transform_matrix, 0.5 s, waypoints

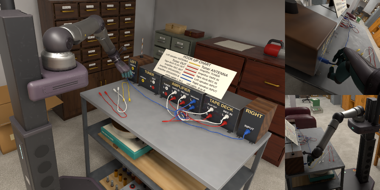R 657 235 41, 29 -1 -96, -1 -100 1, 9, tips 17 30 107, 18 64 108, 6 44 73, -10 41 63, -22 40 58. Base. Camera -348 -902 697, 64 62 -46, 72 -69 6
matrix: 0.958 -0.005 0.286 0.657 -0.003 -1.000 -0.007 0.235 0.286 0.006 -0.958 0.041; gripper: 0.009; thumb: 0.017 0.030 0.107; index: 0.018 0.064 0.108; middle: 0.006 0.044 0.073; ring: -0.010 0.041 0.063; little: -0.022 0.040 0.058
base: 0.000 0.000 0.000

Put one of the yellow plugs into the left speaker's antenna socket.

matrix: 0.810 0.532 0.247 0.574 0.515 -0.847 0.133 0.196 0.280 0.020 -0.960 0.097; gripper: 0.012; thumb: 0.017 0.028 0.107; index: 0.018 0.066 0.108; middle: 0.006 0.044 0.074; ring: -0.010 0.040 0.066; little: -0.021 0.039 0.060
